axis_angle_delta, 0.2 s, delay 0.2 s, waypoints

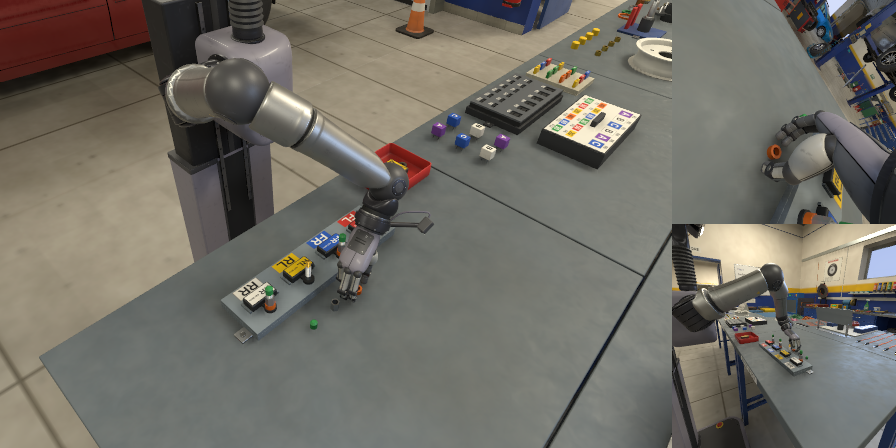R 498 -132 863, 0 0 -100, 18 -98 0, 34, tips 13 16 104, 20 63 105, 5 62 105, -8 34 56. Base. Camera 830 -577 1524, -49 55 -68, 72 69 4

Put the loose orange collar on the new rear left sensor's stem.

position: 0.0 -0.1 0.0; gripper: 2.6; thumb: 0.0 0.5 0.0; index: 0.0 -0.4 0.0; middle: 0.0 -0.4 0.0; ring: 0.0 0.0 0.0
base: 0.1 0.1 0.0
